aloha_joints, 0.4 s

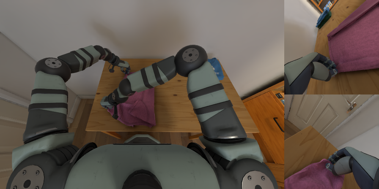R joints 110 -9 67 104 29 11 -52, 335 197 29, 0 3 -100, 25 97 3, 0, tips 14 36 102, 18 49 105, 4 49 105, -11 44 103. L joints 101 22 53 60 26 -36 -98, 623 124 18, -1 2 -100, -37 93 3, 0, tips 14 -36 102, 18 -48 105, 3 -48 104, -11 -45 103. Torso joints 648. Base. Head 0 60. Camera 122 2 564, 49 0 -87, 0 -100 0
[1.771, 0.392, 0.925, 1.050, 0.462, -0.636, -1.709, 0.00, 0.014, -0.036, 0.102, 0.018, -0.048, 0.105, 0.003, -0.048, 0.104, -0.011, -0.045, 0.103, 1.913, -0.150, 1.164, 1.820, 0.511, 0.193, -0.916, 0.00, 0.014, 0.036, 0.102, 0.018, 0.049, 0.105, 0.004, 0.049, 0.105, -0.011, 0.044, 0.103, 0.648, 0.000, 0.000, 0.000, 0.001, 1.049]

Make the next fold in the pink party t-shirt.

[1.821, 0.359, 0.913, 1.063, 0.516, -0.630, -1.695, 0.00, 0.015, -0.050, 0.097, 0.017, -0.039, 0.102, 0.004, -0.044, 0.103, -0.011, -0.043, 0.103, 1.963, -0.078, 1.205, 1.901, 0.505, 0.193, -0.892, 0.00, 0.015, 0.048, 0.097, 0.017, 0.039, 0.101, 0.004, 0.044, 0.103, -0.011, 0.045, 0.103, 0.647, 0.000, 0.000, 0.000, 0.001, 1.049]
